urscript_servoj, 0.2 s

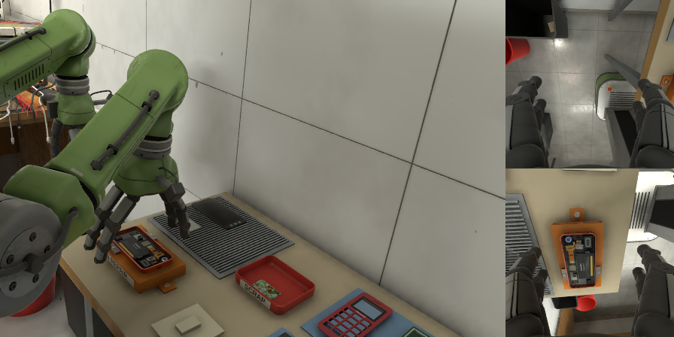R joints -29 -22 73 61 122 153 -32, 401 11 812, -7 7 -100, -100 1 7, 126, tips 19 -74 147, 18 73 147, -18 73 147, -18 -73 147. L joints 17 -36 89 59 59 -146 132, 421 299 826, 0 0 -100, 0 -100 0, 126, tips 18 74 147, 18 -74 147, -18 -74 147, -18 74 147. Torso joints 620. Base. Camera 103 -520 1205, 65 65 -40, 73 -67 10
servoj([-0.5147, -0.3762, 1.2823, 1.0726, 2.1233, 2.6712, -0.5576]) # right
rq_move(0) # right
set_thumb([0.019, -0.074, 0.147]) # right
set_index([0.018, 0.073, 0.147]) # right
set_middle([-0.018, 0.073, 0.147]) # right
set_ring([-0.018, -0.073, 0.147]) # right
servoj([0.2894, -0.6229, 1.5489, 1.0301, 1.0243, -2.5514, 2.3064]) # left
rq_move(0) # left
set_thumb([0.018, 0.074, 0.147]) # left
set_index([0.018, -0.074, 0.147]) # left
set_middle([-0.018, -0.074, 0.147]) # left
set_ring([-0.018, 0.074, 0.147]) # left
set_torso([0.620])
set_base([0.000, 0.000, 0.0000])

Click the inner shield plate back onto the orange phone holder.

servoj([-0.5183, -0.3282, 1.2511, 1.0528, 2.1314, 2.6556, -0.5477]) # right
rq_move(22) # right
set_thumb([0.019, -0.062, 0.147]) # right
set_index([0.018, 0.065, 0.147]) # right
set_middle([-0.018, 0.065, 0.147]) # right
set_ring([-0.018, -0.065, 0.147]) # right
servoj([0.2895, -0.6212, 1.5480, 1.0288, 1.0241, -2.5511, 2.3061]) # left
set_base([0.000, 0.000, 0.0001])
